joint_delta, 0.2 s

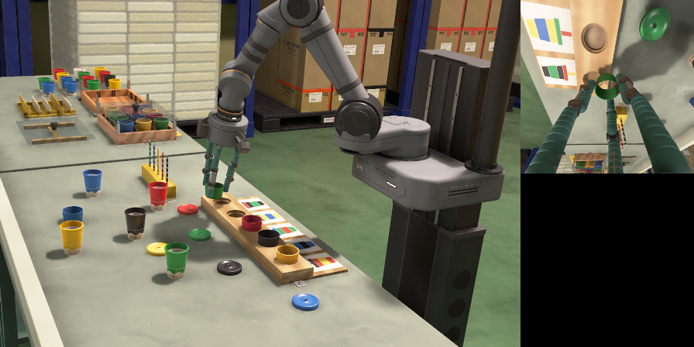R joints -9 49 26 125 -21 23 8, 469 -222 82, 8 -18 -98, 64 76 -9, 48. Torso joints 786. Base. Camera 1114 1258 706, -44 -83 -34, -89 45 6

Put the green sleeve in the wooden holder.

R504535506520482477531498
